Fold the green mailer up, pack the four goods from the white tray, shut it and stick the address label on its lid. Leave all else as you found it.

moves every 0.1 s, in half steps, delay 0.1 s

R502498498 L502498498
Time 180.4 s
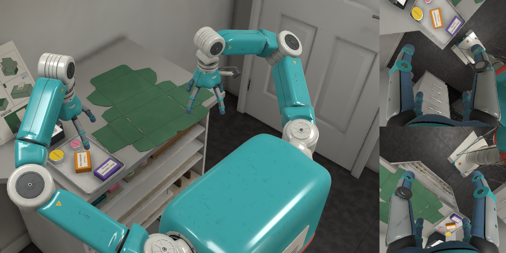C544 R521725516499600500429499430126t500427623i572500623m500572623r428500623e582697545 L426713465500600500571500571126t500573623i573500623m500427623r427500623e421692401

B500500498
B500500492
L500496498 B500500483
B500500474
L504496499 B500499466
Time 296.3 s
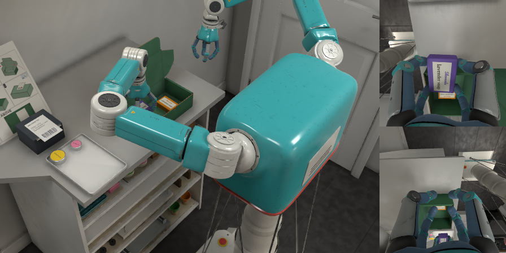C544 R524746604488599488505488401034t500476623i524500623m500524623r476500623e598668611 L466758541501600500400501493071t500540622i542500623m500455623r462500622e453698468

L544506578502504500500i455498480m503547480r541498481
L535518563i455498480m503547480r541498481
L522542540i455498480m503547480r541498481
L512564519i455498480m503547480r541498481
L505570505i455498480m503546480r541498481
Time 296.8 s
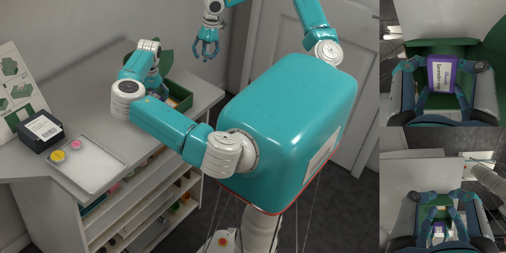C544 R524746604488599488505488401034t500476623i524500623m500524623r476500623e598668611 L475768559501600500400501495071t500540622i542500623m500455623r462500622e465705488

L502564498i455498480m503546480r541498481
L502554498i455498480m503546480r541498481
L502544498i455498479m503546479r541498481
L502524498i455498479m503546479r541498481
Li455498479m503546479r541498481
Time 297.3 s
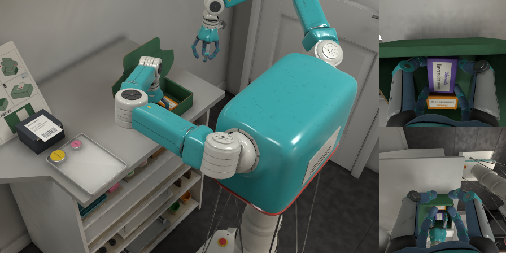C544 R524746604488599488505488401034t500476623i524500623m500524623r476500623e598668611 L475782559501600500400501495071t500540622i542500623m500456623r462500622e466712489

L500498498i455498480m503546480r541498481
Li455498480m503546480r541498482
Li455498480m503546480r541498482
Li455498480m503546480r541498482
Lt500484496i475499494m502526494r523499494
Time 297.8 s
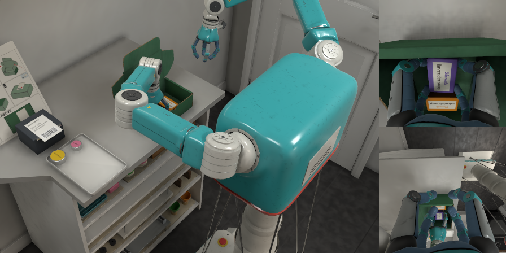C544 R524746604488599488505488401034t500476623i524500623m500524623r476500623e598668611 L475782559501600500400501495071t500540622i542500623m500456623r462500622e466713489

Lt500499500i499500500m500500501r501500500
Lt500501500i501500500m500499500r499500500
Lt500502500i502500500m500498500r498500500
Lt500503500i503500500m500497500r497500500
L502498498t500508500i507500500m500493500r490500500
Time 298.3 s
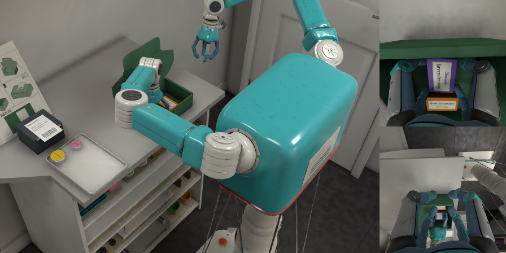C544 R524746604488599488505488401034t500476623i524500623m500524623r476500623e598668611 L475782559501600500400501495077t500543622i545500623m500453623r459500623e466713489

Lt500510500i508500500m500492500r488500500
Li506500500m500495500
Lt500503500i501500500m500501500r496500500
Lt500499500
Lr501500500
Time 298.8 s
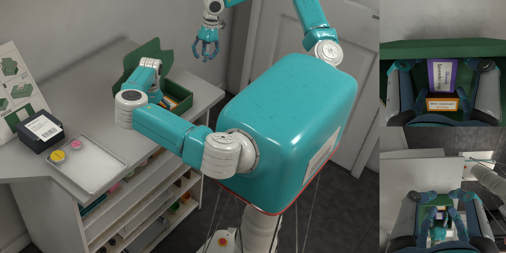C544 R524746604488599488505488401034t500476623i524500623m500524623r476500623e598668611 L475782559501600500400501495092t500552623i552500623m500447623r448500623e466713489

hold
L500476498t500500501
L500442498
L500416498
L500410498
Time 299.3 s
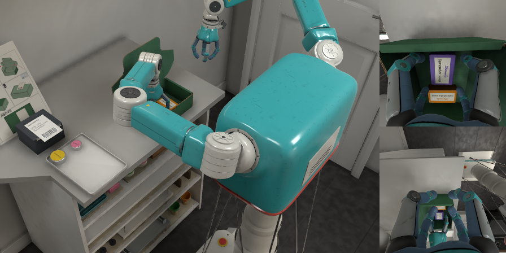C544 R524746604488599488505488401034t500476623i524500623m500524623r476500623e598668611 L475772559500600500400500495090t500551623i552500623m500448623r448500623e465707488

L492420490
L477438474
L459462454
L443480436
L435492424
